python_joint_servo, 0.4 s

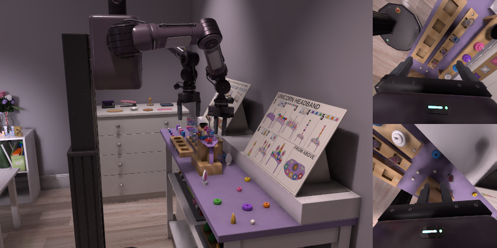R joints 97 -7 -127 70 -60 21 -58, 487 26 139, -6 -7 -100, 73 -69 0, 26. L joints 105 52 -125 121 -66 -3 96, 385 218 182, 0 0 -100, 86 51 0, 110. Torso joints 843. Base. Camera 57 -1337 514, 19 95 -23, 98 -20 -1
right.servo_j([1.690, -0.123, -2.221, 1.225, -1.048, 0.372, -1.004])
right.gripper.move(0.026)
left.servo_j([1.840, 0.901, -2.180, 2.112, -1.147, -0.054, 1.682])
left.gripper.move(0.110)
torso.move(0.843)
base.move(0.000, 0.000, 0.000)

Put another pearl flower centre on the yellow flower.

right.servo_j([1.435, -0.147, -2.186, 1.006, -1.067, 0.219, -1.149])
left.servo_j([1.840, 0.902, -2.180, 2.113, -1.147, -0.055, 1.681])
